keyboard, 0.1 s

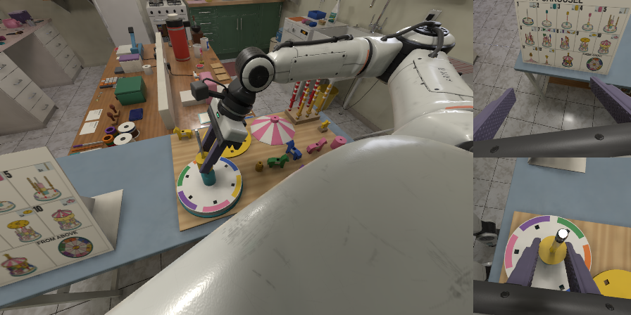R -92 349 260, -48 86 -16, -31 0 95, 40. L -433 146 -200, -39 76 51, 80 0 60, 128. Base. Head -37 52. Camera 497, 0 78 62, 100 0 0

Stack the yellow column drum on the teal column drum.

R> f8 x10
